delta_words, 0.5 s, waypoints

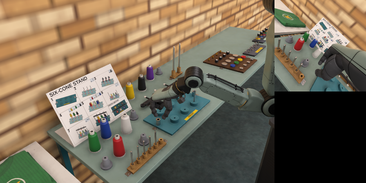R 62 682 905, -8 100 5, -88 -9 47, 8, tips 19 37 148, 21 76 150, 8 52 90, -14 48 79. Base. Camera 1667, -3 52 86, 100 7 0

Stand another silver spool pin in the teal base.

R left 27 down 51 near 56 tipaway 0 open 1t500500500i500500500m500500500r500500500
